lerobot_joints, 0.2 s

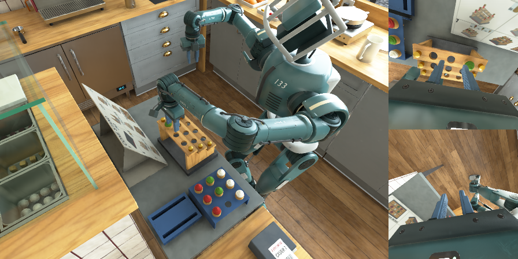R joints 112 88 -95 121 -81 104 -60, 332 -394 218, 1 0 -100, -100 -7 -1, 29. L joints 104 8 -97 71 104 -90 86, 510 -3 209, 1 1 -100, 40 -92 0, 42. Torso joints 415. Base. Camera 574 653 966, -14 -62 -77, -97 24 -1
{"right_j1.pos": 112.2, "right_j2.pos": 88.4, "right_j3.pos": -95.2, "right_j4.pos": 120.8, "right_j5.pos": -80.8, "right_j6.pos": 103.6, "right_j7.pos": -60.3, "right_grip.pos": 26, "left_j1.pos": 104.2, "left_j2.pos": 8.0, "left_j3.pos": -97.2, "left_j4.pos": 71.1, "left_j5.pos": 104.4, "left_j6.pos": -89.8, "left_j7.pos": 85.8, "left_grip.pos": 38, "t1.pos": 414.9, "forward.pos": 0.0, "left.pos": 0.0, "turn_left.pos": 0.0}

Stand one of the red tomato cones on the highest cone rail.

{"right_j1.pos": 112.2, "right_j2.pos": 88.4, "right_j3.pos": -95.2, "right_j4.pos": 120.8, "right_j5.pos": -80.8, "right_j6.pos": 103.6, "right_j7.pos": -60.3, "right_grip.pos": 26, "left_j1.pos": 103.4, "left_j2.pos": 17.9, "left_j3.pos": -97.3, "left_j4.pos": 82.0, "left_j5.pos": 102.8, "left_j6.pos": -88.8, "left_j7.pos": 86.6, "left_grip.pos": 38, "t1.pos": 415.0, "forward.pos": 0.1, "left.pos": 0.0, "turn_left.pos": 0.0}
